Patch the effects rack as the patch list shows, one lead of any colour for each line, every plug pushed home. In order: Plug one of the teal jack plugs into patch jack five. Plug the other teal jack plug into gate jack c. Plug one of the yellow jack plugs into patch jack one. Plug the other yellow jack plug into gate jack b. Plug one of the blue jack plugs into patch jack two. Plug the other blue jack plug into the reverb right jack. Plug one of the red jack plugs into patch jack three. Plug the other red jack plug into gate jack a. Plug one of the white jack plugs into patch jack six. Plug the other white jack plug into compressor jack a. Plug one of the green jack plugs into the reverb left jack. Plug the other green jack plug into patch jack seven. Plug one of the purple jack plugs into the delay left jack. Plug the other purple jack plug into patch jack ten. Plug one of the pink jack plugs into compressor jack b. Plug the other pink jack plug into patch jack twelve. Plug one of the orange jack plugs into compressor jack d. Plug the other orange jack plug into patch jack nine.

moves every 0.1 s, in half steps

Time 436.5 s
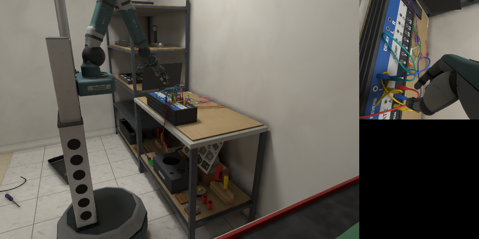C521 R480576620546586476528512595012t515528624i515565626m506544574e417449580

R447594470482498525500
R454604476483498523500
R458610479485500521500
R461612479488500520500
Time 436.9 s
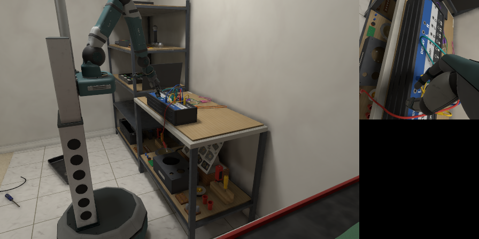C521 R469597614532589466523527593012t515528624i515565626m506544574e430457589

R467614483491500514500
R470616485494500511500
R474618488497498503500
R480618490501496496500
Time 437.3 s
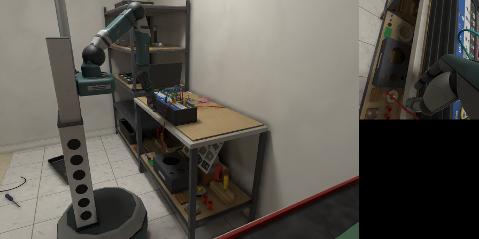C521 R463621610525589461521534592012t515528624i515565626m506544574e446475602

R486610491505492487500
R490600490509490479500
R494592491512490474500
R500586492513490470500
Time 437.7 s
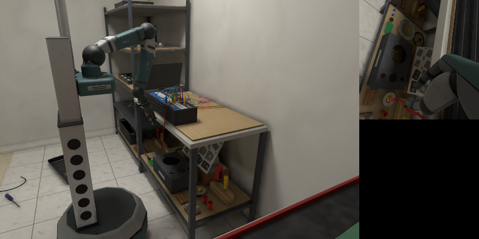C521 R462642608538587468519527595012t515528624i515565626m506544574e458502611

R502584492513490468500
R502586492513490466500
R502586492511490466500
R500580492511490468500
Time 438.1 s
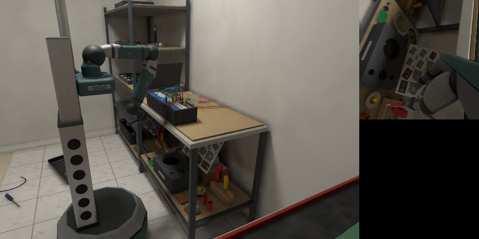C521 R463658607556580477517516597012t515528624i515565626m506544574e461532612

R499550496507494479500
hold
R502500502
R500500500
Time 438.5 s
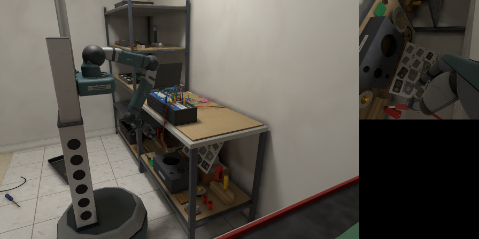C521 R463666606566573482515510598012t515528624i515565626m506544574e460544611

R504504499498500498500
R518520492497494483500
R534536485495492466500
R545540483493494464500
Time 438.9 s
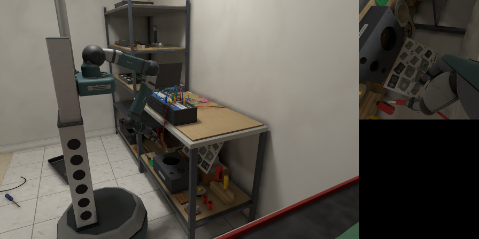C521 R468671604577562483513510599012t515528624i515565626m506544574e461551608

R546534485494498472500
R545524489495502485500
R541516492499506494500
R526506495
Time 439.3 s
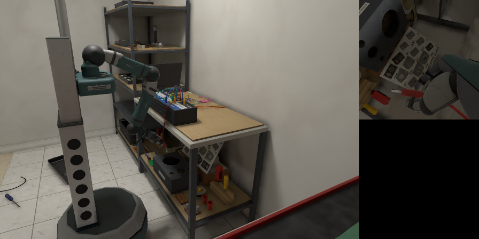C521 R477675602582553480516511598012t515528624i515565626m506544574e462559602

hold
hold
hold
Rt500506500i500494500
hold
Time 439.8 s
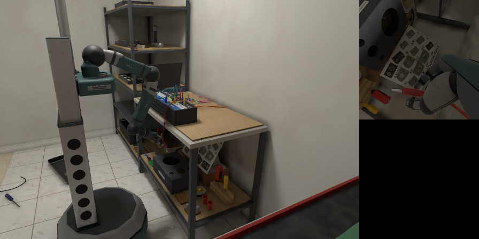C521 R477675602582553480516511598008t515530625i515563626m506544574e462558601

R500500500500500500500t500506500i501493500
Rt500505500i501493500
Rt500501499i501497499
Rt501509497i502489496m500500498
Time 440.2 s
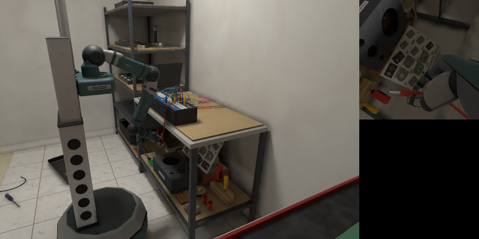C521 R477675602582553480516511598004t515533625i516559626m506544574e462558601

Rt502518493i503482492m500500497
Rt503524491i504478490m500500497
Rt502523491m500500497
Rt502523491m500500497
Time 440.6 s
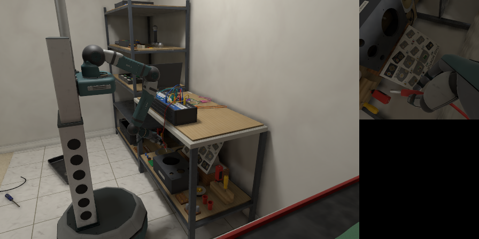C521 R477675602582553480516511598001t516534624i516557625m506544571e462558601

Rm500500497
Ri504478490m500500497
hold
R494490501500502508500m500500497
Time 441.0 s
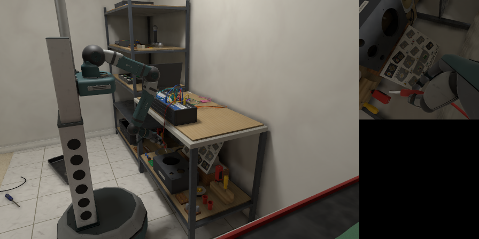C521 R477675602582554480517511598001t515535624i518557626m506544567e462558601

R483472503499504522500
R472456504499506535500m500500497
R471450504498508536500
R471446504496510536500t505522492m500501497
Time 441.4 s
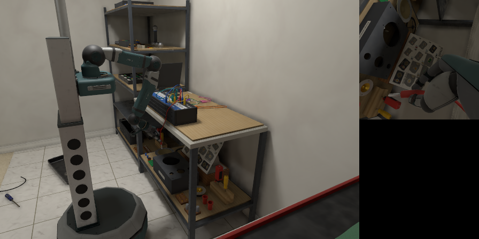C521 R471667603567570476518516597000t514535624i519557626m506544564e464544605

R473442502496510538500
R475428501494512536500
R482412496495514534500
R489400494493516531500
